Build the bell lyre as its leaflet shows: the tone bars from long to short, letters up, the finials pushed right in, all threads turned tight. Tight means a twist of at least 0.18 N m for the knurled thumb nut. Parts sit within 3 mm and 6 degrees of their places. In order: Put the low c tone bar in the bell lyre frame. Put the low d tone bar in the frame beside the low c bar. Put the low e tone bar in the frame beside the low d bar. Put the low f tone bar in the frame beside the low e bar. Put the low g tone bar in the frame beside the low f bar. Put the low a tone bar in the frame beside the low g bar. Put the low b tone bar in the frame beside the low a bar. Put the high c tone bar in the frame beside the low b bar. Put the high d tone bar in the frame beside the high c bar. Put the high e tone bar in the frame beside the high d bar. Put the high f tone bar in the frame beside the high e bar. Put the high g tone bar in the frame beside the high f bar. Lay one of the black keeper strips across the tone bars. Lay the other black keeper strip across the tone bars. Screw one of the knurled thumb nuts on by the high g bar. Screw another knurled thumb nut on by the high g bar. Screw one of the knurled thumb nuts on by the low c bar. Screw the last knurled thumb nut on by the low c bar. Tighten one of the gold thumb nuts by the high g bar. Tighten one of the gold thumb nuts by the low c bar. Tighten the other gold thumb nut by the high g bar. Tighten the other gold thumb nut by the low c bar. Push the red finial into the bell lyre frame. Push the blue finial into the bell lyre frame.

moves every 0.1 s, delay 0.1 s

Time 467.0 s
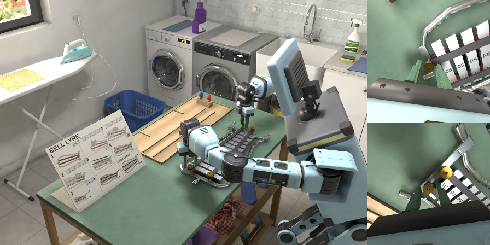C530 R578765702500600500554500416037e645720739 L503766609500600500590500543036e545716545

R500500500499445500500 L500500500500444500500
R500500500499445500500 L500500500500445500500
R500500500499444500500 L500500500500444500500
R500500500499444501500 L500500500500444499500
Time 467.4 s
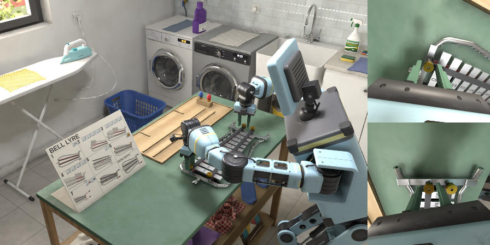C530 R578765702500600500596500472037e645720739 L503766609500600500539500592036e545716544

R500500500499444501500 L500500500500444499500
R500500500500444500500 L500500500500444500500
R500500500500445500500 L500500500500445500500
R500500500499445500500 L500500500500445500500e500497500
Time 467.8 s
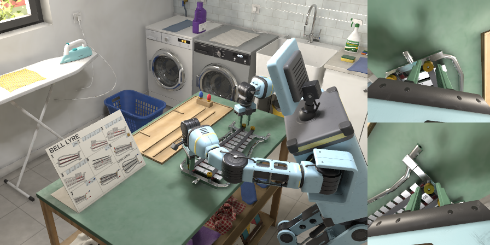C530 R578765702500600500579500562037e645721739 L503766609500600500448500586036e545717545

R500500500499444500500 L500500500500444500500
R500500500499444501500 L500499500500444500500
R500500500499444501500 L500500500500444499500
R500500500500445500500e499497501 L500500500500445499500
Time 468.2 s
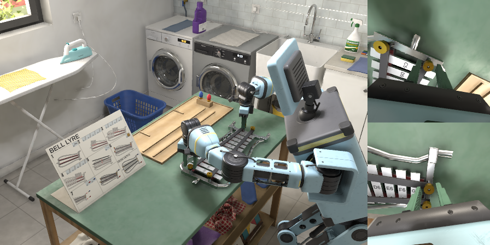C530 R578765702500600499507501600037e645721739 L503766609500600500402500519036e545716545

R500500500500461500500 L500500500500461500500
R500499500500483500500 L500500500500483500500
hold
hold
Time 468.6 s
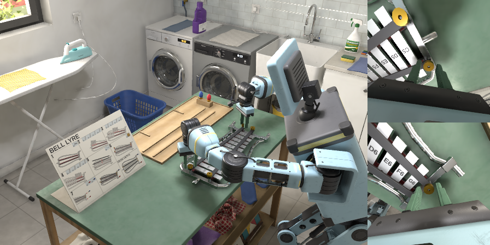C530 R578765702500600500462500592037e645720739 L503766609500600500404500473036e545716545

hold
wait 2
R500501500
hold
hold
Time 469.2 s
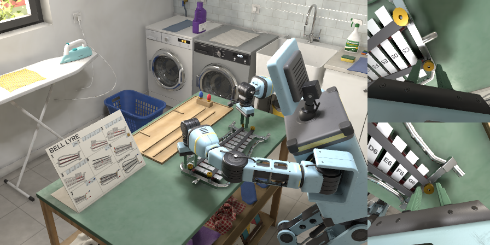C530 R578766702500600500462500593037e645720739 L503766609500600500404500474036e545716545

R500500500500523500483 L500500500500523500482
R500500500500547500500 L500500500500547500500
R500500500501555500500 L500500500500555500500
R500500500501555499500 L499500499500555501500
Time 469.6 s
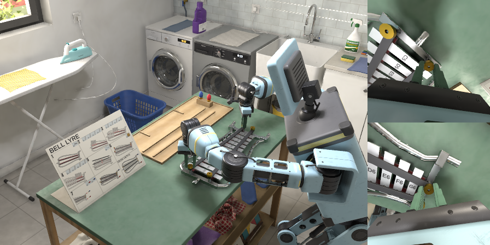C530 R578766702500600500516500599024e645720739 L503766609501600500404501528023e545716545

R500500500500556499500 L499500499500556501500
R500500499501556500493 L499500500500556501494
R500500499501555500504 L499500500500555501500
R500500499501555500500 L498500500500555500500
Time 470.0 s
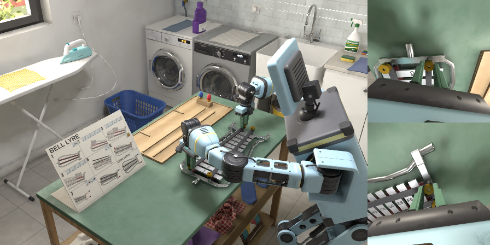C530 R578766702500600500584500555024e645720739 L504766609500600500456501590023e545716545

R500500499500556499500 L498500500501556500500
R500500499500556499500 L498500501501556501500
R499500499500555499500 L498500501501555501500
R499500499501555499500 L498500501501556501500
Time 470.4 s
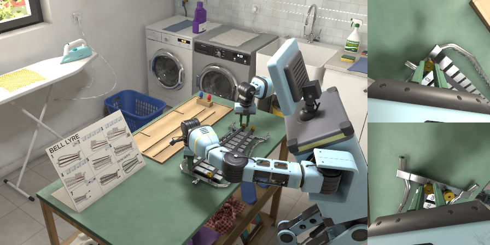C530 R578766702500600500599500485024e645721739 L504766608501600499527500596023e545716545

R499500499501556500500e499497501 L498500502501556501500
R499500499501556500500 L498500502501555501500
R499500499500555500500 L499500502501556501500
R499500499500555500500 L499500502501556500500
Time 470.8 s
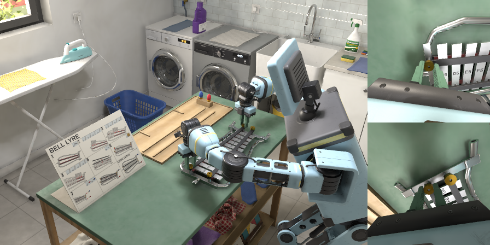C530 R578766702500600500546500411024e645720739 L504766608500600499594500535023e545716544

R499500499501556500500 L499500502501556500500
R498500500501556500500 L499500502501556500500
R498500500501556500500 L500500502501556500500
R499500500501556500500 L500499502501556500500
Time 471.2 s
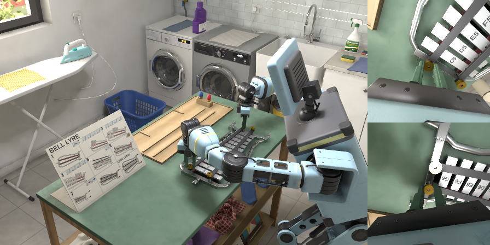C530 R578766702500600499465500406024e645720739 L503766608500600499589500454023e545716544

R499499500501555500500 L500499502501556500500
R499499500501555500500 L500499502501556500500
R499499500501556500500 L501499502501556500500
R499499500501556499500 L501499502501555500500
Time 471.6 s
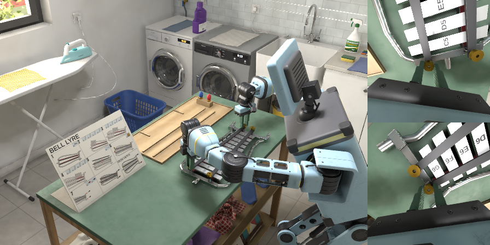C530 R578766702500600499407500463024e645720739 L503766608500600499525500403023e545716544

R499499500501556499500 L501499501500556500500
R499499501501556499500e498497501 L501499501500556500500
R499499501501555499500 L501499501500556500500
R499499501501552499500 L501499501500552500500
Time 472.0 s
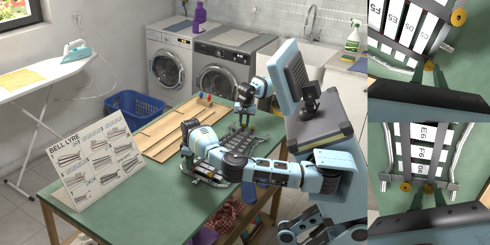C530 R578766702500600499406500534024e645720739 L503766609500600500454500411023e545716544

R500499500501533500500 L501499500500532500500
R500499500501512500500 L501499500500512500500
hold
hold
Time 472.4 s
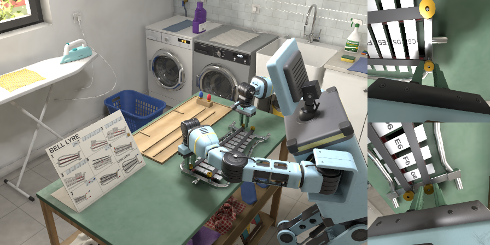C530 R578766702500600500427500568024e645720739 L503766609500600500423500436023e545716545

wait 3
R500498500
hold
hold
R500498500500477500513 L500499500500476500513
R500498500499453500500 L500499500500453500500
R500498500499445501500 L501499500500445500500
R500501500499445500500 L500500500500444500500
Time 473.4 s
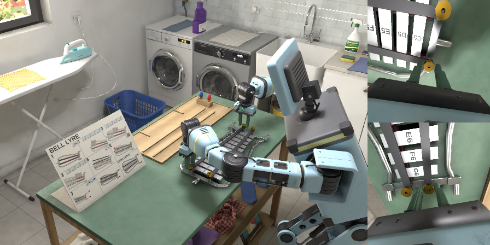C530 R578765702500600500405500530037e645720739 L503766609500600500458500409036e545716545

R500501500500444500500 L500501499500444499500
R500500500500444500500 L500501500500445499500
R501500500499444500500 L500500500500444500500
R500500500499444500500 L500500500500444500500
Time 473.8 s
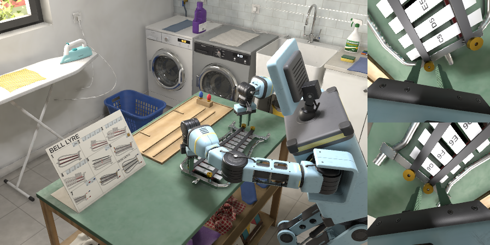C530 R578765702500600500409500459037e644721739 L503766609500600500529500404036e545716545

R500500501499445501500 L500500500500445500500
R500500500499445501500 L500500500500444500500
R500500500499445500500 L500500500500444500500
R500500500499444500500e500498501 L500500500500444500500
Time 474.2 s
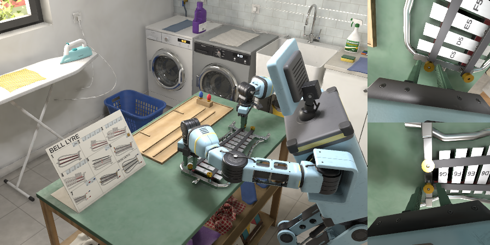C530 R578765702500600500479500402037e645721739 L503766609500600500595500468036e545716545

R500500500499444501500 L500500500500445500500e501497497
R500500500499444501500 L500500500500445500500
R500500500500444500500 L500499499500444500500
R500500500500445500500 L500500500500444500500
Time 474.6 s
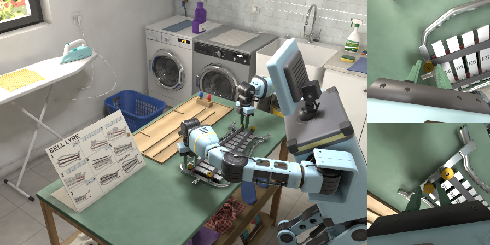C530 R578765702500600500550500414037e645720739 L503766609500600500592500539036e545716545

R500500500499445500500 L499500500500445500500
R500500500499445500500 L500500500500445500500
R500500500499444501500 L500500500500444500500
R500500500499444501500 L500500500500444500500
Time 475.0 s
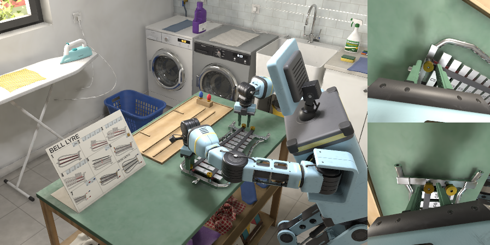C530 R578765702501600500598499479037e645721739 L503766609500600500533500594036e545716545

R500500500499444500500 L500500500500444500500
R500500500499444500500 L500500500500444500500
R500500500500444500500 L500500500500445500500
R500500500500445500500e499497501 L500500500500445499500
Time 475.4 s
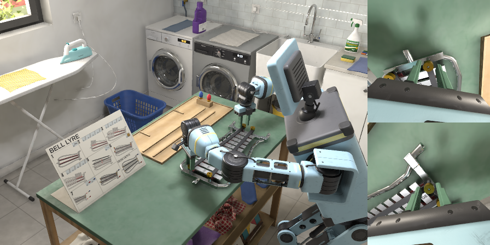C530 R578765702500600500574500567037e645721739 L503766609500600500443500582036e545716545

R500500500499445500500 L500500500500444499500
R500499501499444501500 L500500500500444500500
R501500500499444500500 L501500500500444500500
R500500500500448500500 L501500500500448500500
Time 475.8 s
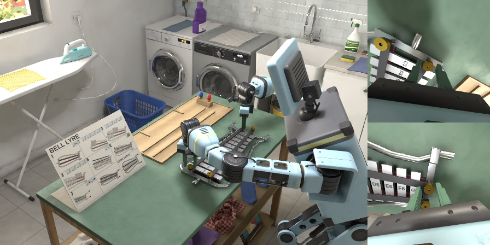C530 R578765702500600500511500599037e645720739 L503766609500600500403500523036e545716545

R499500500500467500500 L500500500500468500500
L500500500500489500500
L500500500
hold
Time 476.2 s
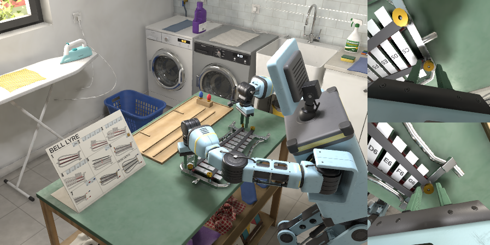C530 R578765702500600500462500592037e645720739 L503766609500600500403500474036e545716545

hold
hold
R500501500
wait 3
R500500500500523500479 L500500500500523500479
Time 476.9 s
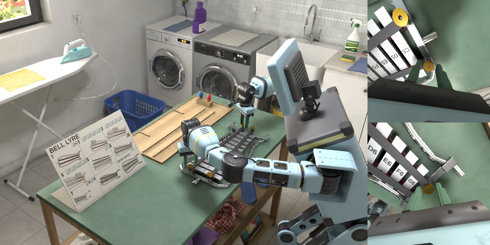C530 R578766702500600500462500593037e645720739 L503766609500600500403500474036e545716545

R500500500500546500500 L500500500500546500500
R500500500501555500500 L500500500500555500500
R500500500501555500500 L499500500500555500500
R500500500501556500500 L499500500500556500500
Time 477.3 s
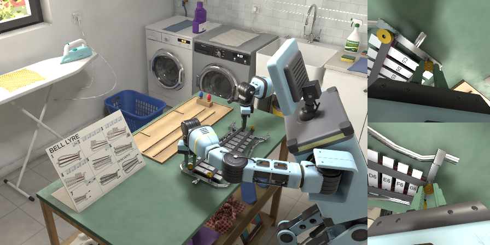C530 R578766702500600500515500599024e645721739 L503766609500600500404500528023e545716544

R500500499501555499500 L499500500500555500500
R500500499501555499490 L499500500500556500490
R500500499501556499500 L499500500500556501500
R500500499500556500500e500497500 L499500501500556501500
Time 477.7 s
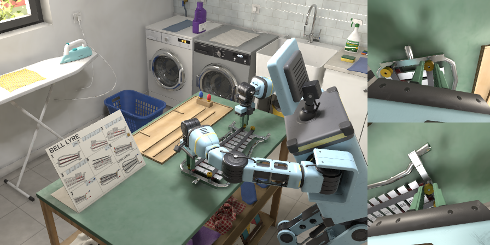C530 R578766702500600500589500546023e645721739 L504766609500600500466500594023e545716544

R500500499500556500500 L499500501500556500500
R499500499501555499500 L499500501501555500500
R499500499501556499500 L499500501501556501500
R499500499501555500500 L499500501501556501500
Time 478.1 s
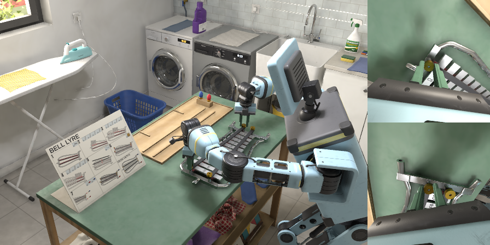C530 R578766702500600500597500475023e645720739 L504766608500600499537500593023e545716545

R499500499500555500500 L499500502501555500500
R499500499500556500500 L499500502500555500500
R498500499501555500500 L499500502501556500500
R498500499501555500500 L499500502501556500500
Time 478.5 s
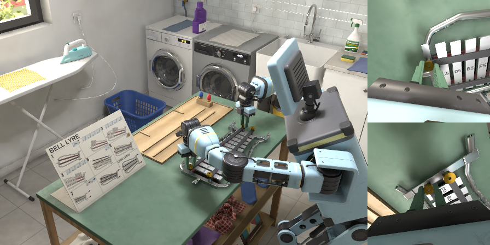C530 R579766702500600500536499407023e645721739 L503766608500600499597500525023e545716544

R498500499501555500500 L499500502501555500500
R498500500501556500500e499497501 L500499502501556500500
R498500500501556500500 L500499502501556500500
R498500500501556500500 L500499502501556500500
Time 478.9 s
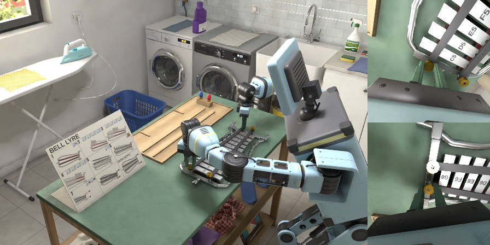C530 R579766702501600499456500410023e645720739 L503766608500600499583500445023e545716545

R499500500501556500500 L500499502501556500500
R499499501502555500500 L500499502501556500500
R499499501502556499500 L500499501500556500500
R499499501501556499500 L500499501500556500500
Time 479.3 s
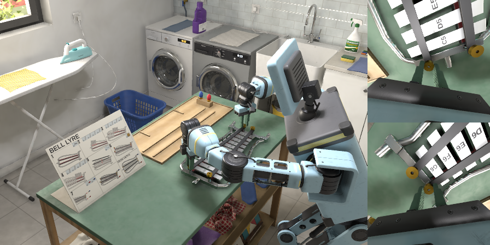C530 R578766702500600499404500472023e645720739 L503766609500600500515500401023e545716545

R500500500500490500500 L500500500500491500500
hold
hold
hold
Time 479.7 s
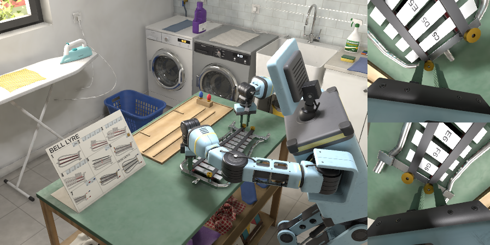C530 R578766702500600500402500478023e645720739 L503766609500600499508499400023e545716545

hold
R500500500500518500500
R500500500500537500500
R500500500500545500500
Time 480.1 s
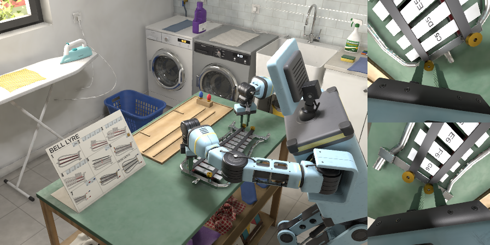C530 R578766702500600500400500492023e645720739 L503766609500600499512499401023e545716545

R500500500500483500500 L500500500500500500500
R500500501500464500490
R500500500
hold
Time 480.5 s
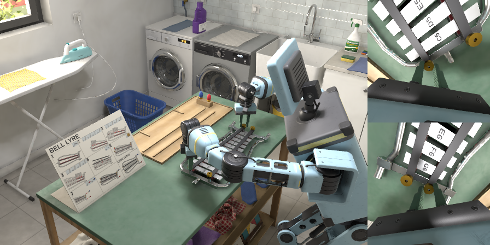C530 R578766702500600500401500486024e645721739 L503766609500600499512499401023e545716545

hold
R500500500500506500500 L500500500500506500500
R500500500500511500500 L500500500500511500500
R500500500500510500500 L500500500500509500500
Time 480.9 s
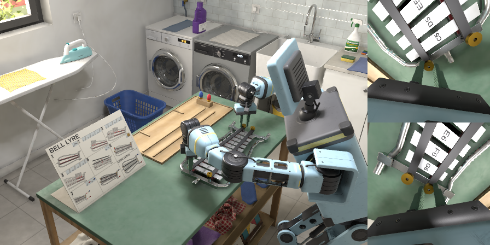C530 R578766702500600499401500490024e645721739 L503766609500600499507499400023e545716545

hold
L500500500500502500500
hold
R500500500500501500514 L500500500500502500514
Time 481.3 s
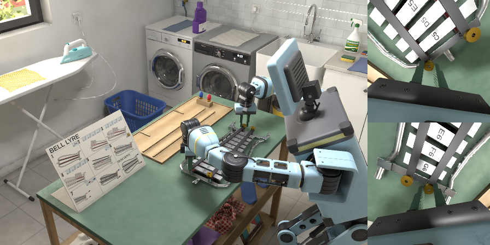C530 R578766702500600499400500495024e645721739 L503766609500600499502499400023e545716545

hold
hold
L500500500500500500500
R500500500500499500500 L500499500500498500500
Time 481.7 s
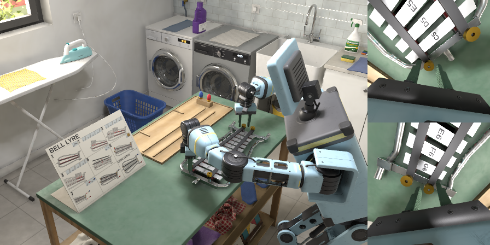C530 R578766702500600499400500496038e645721739 L503766609500600499501499400037e545716545

R500497500500489500500 L500495500500488500500
R500494500500476500500 L500490500500475500500
R500493500500462500500 L501488499500461500500
R500494500500451500500 L502488498500451500500
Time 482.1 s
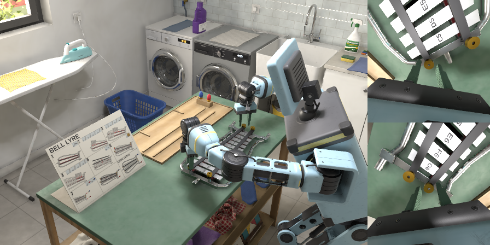C530 R578764702500600500407500463038e645721739 L503763608500600499536499407037e545714545

R500494500499446500500 L504490496500447500500
R501493499499445500500 L507491495500446500500
R502494499499444500500 L509493494500446500500
R502494498500444501500 L509495493500446500500
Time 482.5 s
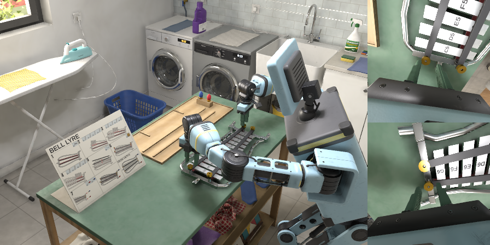C530 R579761702501600500464500407038e644721739 L506759606500600499592500461037e545713541

R503495498500445501500 L509498493500446500500
R504495497499445500500e502496501 L510499493500446500500
R504496497499445500500e502495500 L510500493500446500500
R504497497499445500500 L510500492500446500500
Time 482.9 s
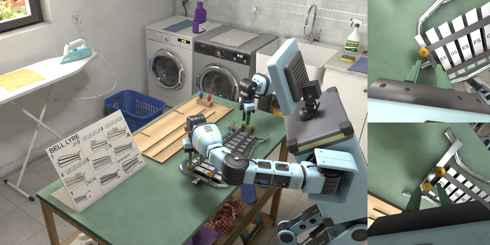C530 R580759701500600500545500411038e645719739 L510758603500600499592501540037e544713535

R505499496499445500500 L510500493500446500500
R505499496499445500500 L510501493500446500500
R505499496499444501500 L510501493500446499500
R505500496499444501500 L509501492501446499500
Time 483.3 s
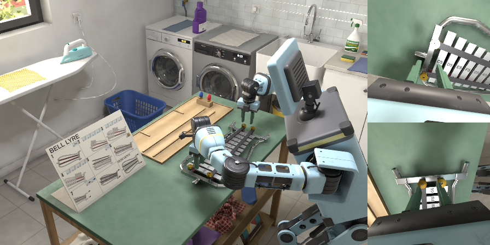C530 R582758699500600500593500464038e646719739 L514758601500600499543501590037e544713532

R506500496500445500500 L510501493500446500500e501497487
R506500496500445500500 L510501493500446500500
R505500496499445500500 L510500493500446500500
R505501496499445500500 L510501492500446499500
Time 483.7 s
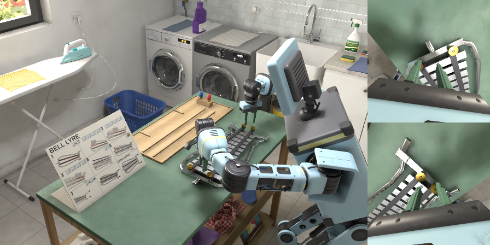C530 R585758697500600500584500554038e647719739 L519759597499600500455500589037e544712525

R505501496499445500500 L510501493500446499500
R505501496499444500500 L510501493500447499500
R505501496500445500500 L510501493500456500500
R505501496500447500500 L509501493500467500500
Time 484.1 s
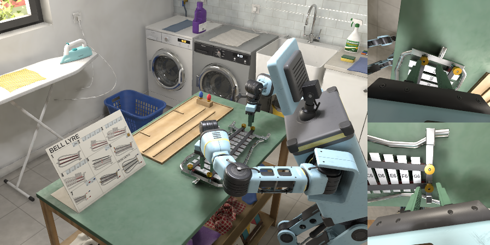C530 R587759696500600500527500596038e648718739 L523759594500600500409500541037e545713522

R505501497499456500500 L505500495500482500500
R505501497499468500500 L502500498500494499500
R503501498500483500500 L500500500
hold
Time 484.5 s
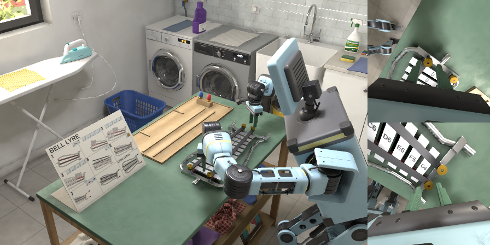C530 R589759694500600500469500595038e650718739 L525759593500600500402500519037e545713519

R500500500
hold
R500501500500500500500 L500501500
R500505500500495500500 L501506501500496500500
R500510501500490500500 L502512502500493500500
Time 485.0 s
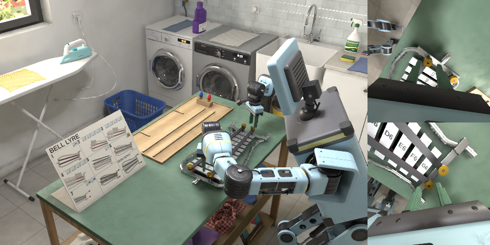C530 R589760694501600500465500594038e650718739 L525760593500600500401500516037e545713519

R500513501499489501500 L502514502500492501500
R500513500499489501500 L501512501500492501500
R500509500500492500500 L500509500500494500500
R500505500500496500500 L499506499500496500500
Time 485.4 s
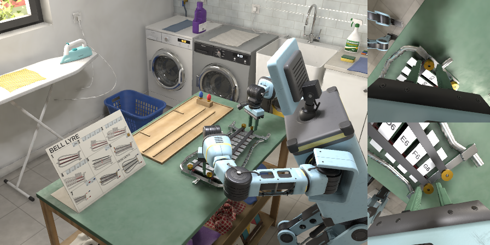C530 R589765694500600500452500587038e651718739 L525766593499600500400499506037e545716519

R500503500
L500501500
hold
hold
R500500500500523500482 L500500500500523500482
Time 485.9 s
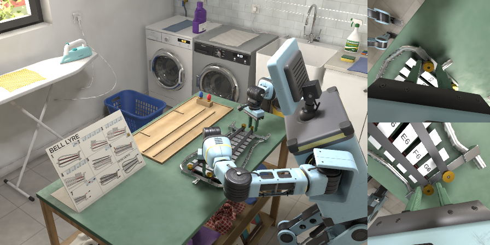C530 R589766694500600500451500587038e652718739 L525766593499600500400499504037e545716519

R500500500501546500500 L501500500499546500500
R500500500501555499500 L501500500499555500500
R499500500500555499500 L500500500500556500500
R499500500500556500500 L500500500500556500500
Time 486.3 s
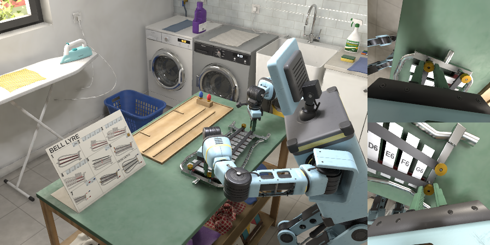C530 R589766694500600500503500600025e651718739 L525766593499600499416500555024e545717520

R500500500501555500492 L500500500500555500492
R500500499501555500504 L500500501500556500500
R500500499501556500500 L499500501500556500500e500497501
R500499499500556500500 L499500501500556500500
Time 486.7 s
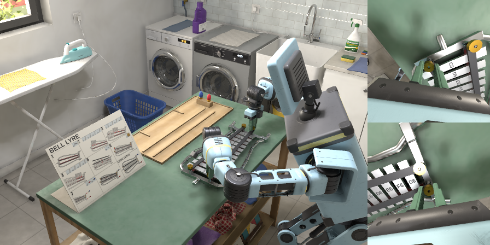C530 R589766695500600500582500557024e652718739 L525766593500600499496501600024e545717520

R500499498500556499500 L499500501500555500500
R499499498500556499500 L500500501501556500504
R499499498500555500500 L500500501501556500500
R498499498500555500500 L500500501500556500500
